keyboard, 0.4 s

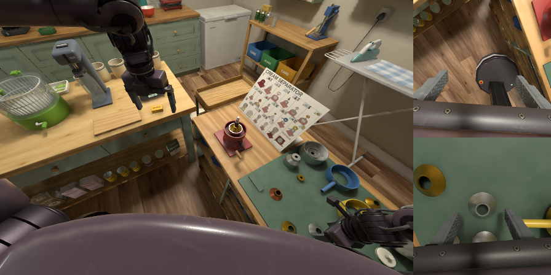R 446 631 19, 0 100 0, 88 0 47, 72. L -172 318 358, 0 100 0, 99 0 -12, 110. Base. Camera 692, 0 81 59, 100 0 0

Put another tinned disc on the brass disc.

R> f27 w1
